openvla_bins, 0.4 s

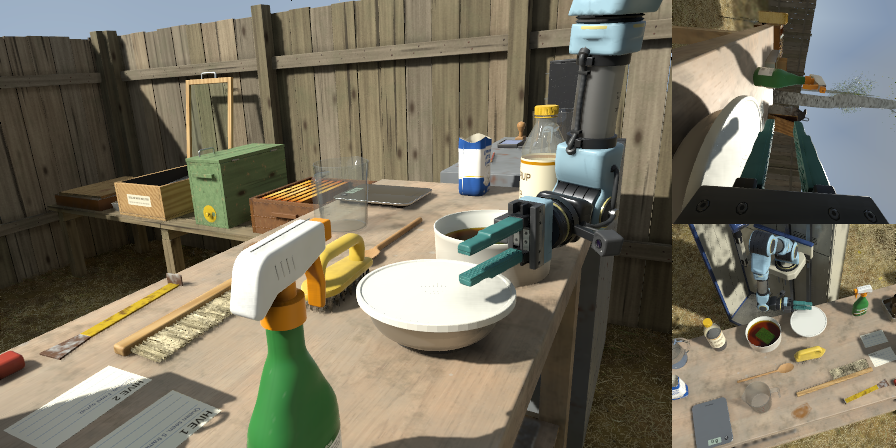R 152 43 558, -78 28 -55, -11 -94 -32, 26. Camera 328, -7 -95 -29

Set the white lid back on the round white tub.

154 158 103 114 124 146 83
